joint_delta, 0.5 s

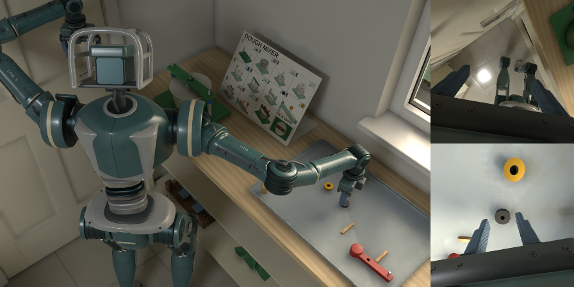R joints 90 127 -103 74 -87 78 -117, 36 -738 871, -1 0 -100, 89 -45 0, 47. L joints 151 47 -119 108 132 -97 53, 357 218 1177, 0 0 -100, 0 -100 0, 110. Torso joints 370. Base. Camera -1006 -391 2203, 68 7 -73, 9 -100 -1

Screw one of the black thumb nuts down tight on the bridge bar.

R503496490488500493490500 B500500500
